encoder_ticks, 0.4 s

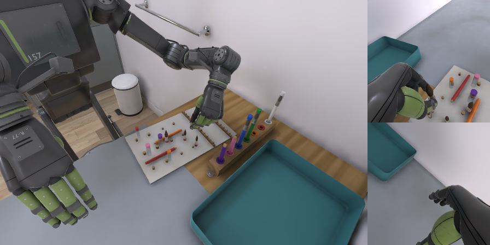R joints 73 34 -57 109 -132 99 -122, 524 -130 245, 0 0 -100, 100 0 0, 96, tips 15 -12 123, 21 106 124, 4 106 125, -13 107 122, -28 104 102. L joints 40 36 -18 84 81 -90 -14, 503 220 132, -31 -32 -90, -74 67 1, 0, tips 15 -37 124, 16 -59 125, 6 -44 63, -10 -41 57, -21 -41 51. Torso joints 425. Base. Camera 769 -98 570, -48 49 -73, 70 71 2
2876,2438,1403,3286,551,3176,656,96,15,-12,123,21,106,124,4,106,125,-13,107,122,-28,104,102,2503,2462,1847,3001,2970,1029,1888,0,15,-37,124,16,-59,125,6,-44,63,-10,-41,57,-21,-41,51,425,0,0,2048

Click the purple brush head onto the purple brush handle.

2876,2439,1404,3287,551,3176,657,96,15,-12,123,21,106,124,4,106,125,-13,107,122,-28,104,102,2674,2388,1805,2772,2893,1063,1886,0,16,-47,121,18,-50,122,6,-45,63,-10,-42,56,-21,-41,50,425,0,0,2048
